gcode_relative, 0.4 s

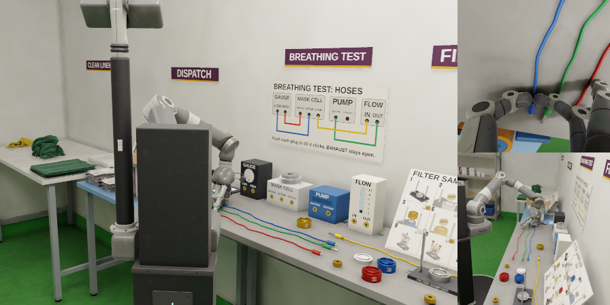R 609 -77 6, -7 9 -99, -91 41 10, 2, tips 0 -15 157, 30 112 167, 0 10 160, -30 115 165. Base. Camera -1254 -210 616, 98 5 -19, 6 -100 1

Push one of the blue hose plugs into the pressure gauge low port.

G91 G1 X2.1 Y1.2 Z23.5 A0.0 B-0.5 C-1.0 S0.0
M100 (ring) 0.0 -4.3 2.9
